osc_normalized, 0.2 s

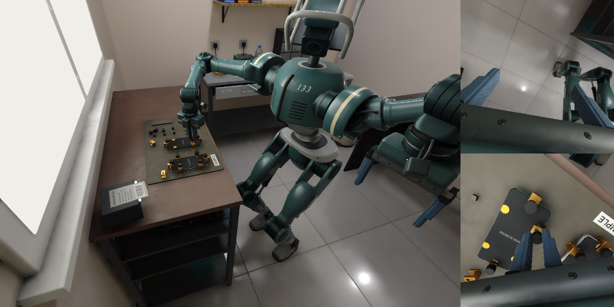R 406 -269 62, 0 0 -100, -53 85 0, 16. L 305 464 318, 0 0 -100, 0 -100 0, 110. Base. Camera 736 529 649, -44 -64 -62, -84 54 4

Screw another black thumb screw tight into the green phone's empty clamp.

[-0.001, 0.001, -0.004, -0.001, 0.001, 0.009, 0.85, 0.000, 0.000, 0.000, 0.000, 0.000, 0.000, -1.00, 0.000, 0.000, 0.000]
